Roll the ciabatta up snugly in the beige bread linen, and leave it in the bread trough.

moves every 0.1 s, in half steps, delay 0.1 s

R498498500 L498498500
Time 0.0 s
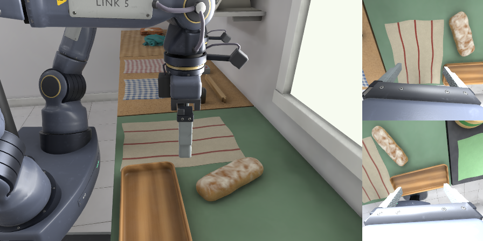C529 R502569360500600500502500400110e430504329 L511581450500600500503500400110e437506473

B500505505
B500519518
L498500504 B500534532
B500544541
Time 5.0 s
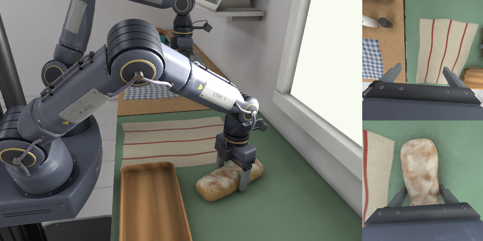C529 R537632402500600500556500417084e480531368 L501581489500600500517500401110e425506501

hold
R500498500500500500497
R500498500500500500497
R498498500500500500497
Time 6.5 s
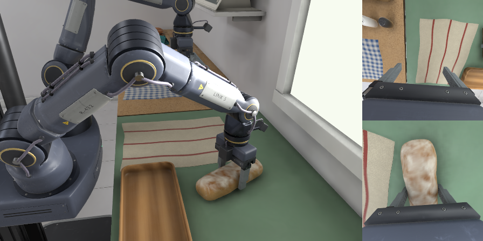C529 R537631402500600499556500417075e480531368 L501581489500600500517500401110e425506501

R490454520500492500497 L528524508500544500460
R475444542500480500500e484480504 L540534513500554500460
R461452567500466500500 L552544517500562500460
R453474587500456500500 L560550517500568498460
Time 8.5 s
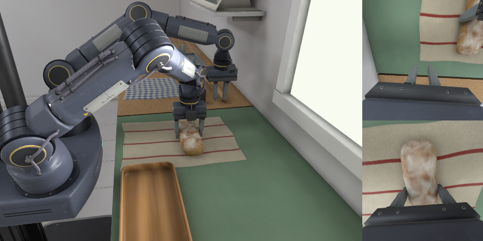C529 R507631459500600500599500516075e481535395 L538612499500600500401500484026e462537506

hold
R498500496 L496496498
hold
hold
hold
R498500498500500500520
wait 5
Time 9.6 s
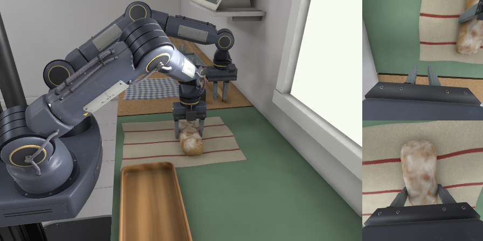C529 R507631459500600500599500516075e481535395 L538612499500600500401500484026e461537506

hold
hold
hold
hold
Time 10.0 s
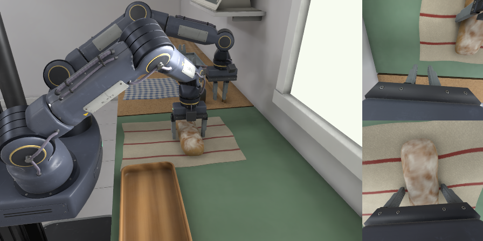C529 R507631459500600500599500516095e481535395 L538612499500600500401500484026e462537506

R500496500 L498498498
R500480500e502498492 L500502494
R500462498 L500508488
R506442496 L502514484
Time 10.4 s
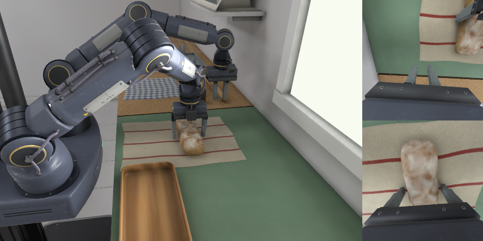C529 R507630459500600500599500516095e481534394 L538612499500600500401500484026e462537506

R518430492500500500460 L502518480
R548438483500500500460 L504522478
R578454469500500500460 L506528474
R597480463 L508532472
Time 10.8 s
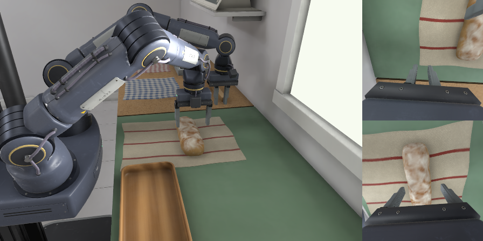C529 R512617457500600500599500516095e479531391 L539616495500600500401500484026e464538504

R601496461500500498460 L506536472
R605504461500500498460 L504538478
R603512461500500498468 L502538482
R586536467 L502536488
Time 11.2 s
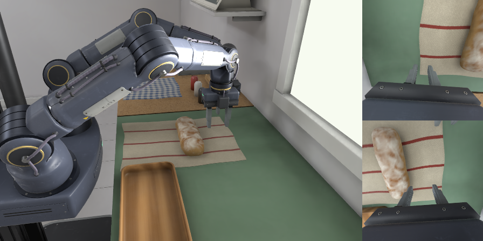C529 R534615449500600500599500516044e484538390 L541624490500600500401500484026e467542502

R564560475 L500530492
R536570486 L498524496
R514566494 L498520498
R502548500 L498514498
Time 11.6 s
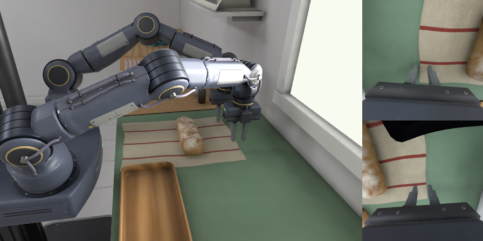C529 R549626443500600500599500516026e490551393 L542631488500600500401500484026e469545501

R498534498 L498510498
hold
R498504500
hold
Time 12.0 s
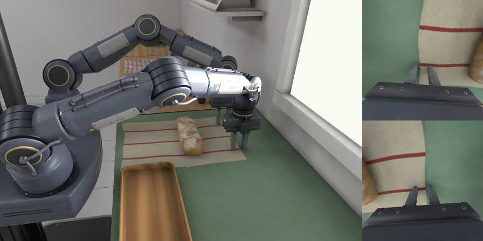C529 R549634443500600500599500516026e491554394 L541634488500600500401500484026e469547501

hold
hold
R498504500500500500474 L498502500500500498474
hold
hold
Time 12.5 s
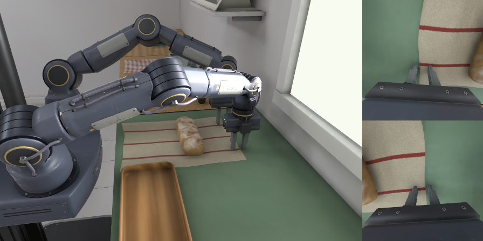C529 R549634443500600500599500516026e491554394 L541634488501600500401501484026e469546501

hold
hold
hold
hold
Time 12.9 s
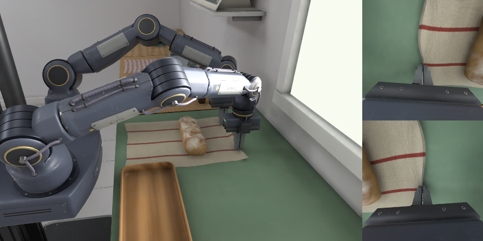C529 R549634443500600500599500516002e491555394 L541634488500600500401500484002e469546501

hold
hold
hold
R494478498500500498500 L496478498
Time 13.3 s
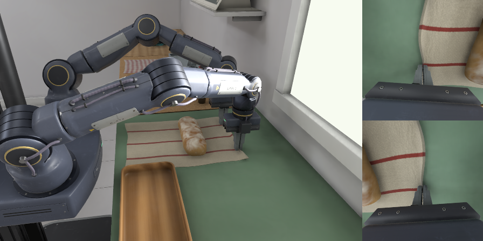C529 R549634443500600500599500516002e491555394 L541634488500600500401500484002e469546501

R490452498500500494500e492470482 L490452498500500496500
R478424498502500492500e482448474 L480426494500500492500
R464412496502500490500e474432468 L468414492502500490500
R450410493502500490500e462418463 L452412489502500490500
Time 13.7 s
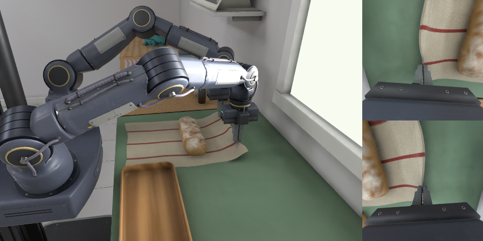C529 R546623443504600501599496516002e489548390 L539623487504600500401504484002e465540502

R438422491502500490500e457420459 L438424487502500490500
R424438487502500488500 L426440487502500490500
R414452485502500488500 L418454487502500488500
R406472485502500488500 L410472485502500486500
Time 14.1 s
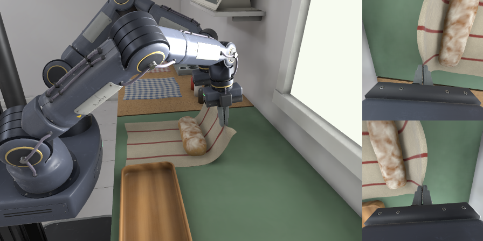C529 R532607441514599502598486516002e479530381 L525608485512599502402513484002e450523504

R402492485502500486500 L404490483502500486500
R404516483502500486500 L408514483502502488500
R412534485502500486500 L414534485502500486500
R424556487502500484500 L426554489502500484500
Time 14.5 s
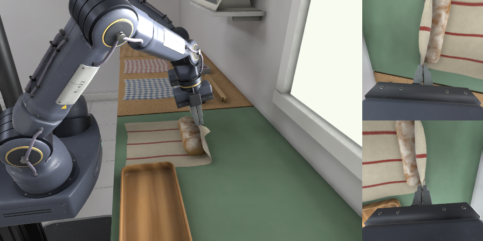C529 R512607438524597504596476515002e466516374 L506608481523597504404523485002e433511506

R442564489502500484500 L442560491502500484500
R464562494502500486500 L464560494502500484500
R482550496502500486500e506504526 L482548496502500486500
R492528498 L492526498502500492500
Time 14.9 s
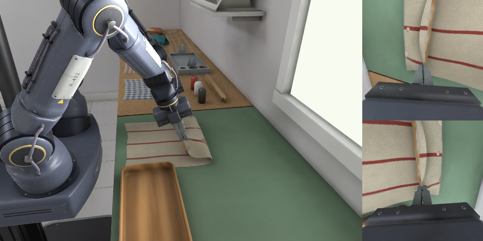C529 R502620436535594505592465515002e462513377 L496620480535594505408535485002e428507503

L496508498
hold
hold
hold
hold
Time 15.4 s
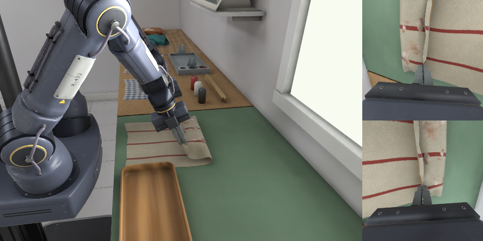C529 R502623436537593505592463515002e463514379 L495622480536593506408537485002e430507500

R498500500502500500524 L500498500500500500524
hold
hold
hold
hold
